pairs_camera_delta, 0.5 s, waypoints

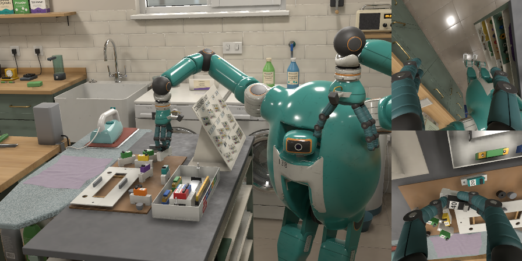R -118 56 1884, 4 95 30, -34 29 -89, 27, tips 0 -25 144, 12 9 142, -12 29 147. L 368 17 1197, 4 95 30, -72 -18 67, 126, tips 0 75 145, 12 -74 147, -12 -74 147. Base. Camera 1647, -5 -95 -30

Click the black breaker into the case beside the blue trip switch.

R: position x=+34 y=+14 z=-84 rotation rx=-1.8 ry=-41.6 rz=-13.2 grip=-15 thumb thumb_x=+0 thumb_y=+15 thumb_z=-5 index index_x=+0 index_y=+0 index_z=+0 middle middle_x=+0 middle_y=-24 middle_z=-7 | L: position x=+0 y=+0 z=+0
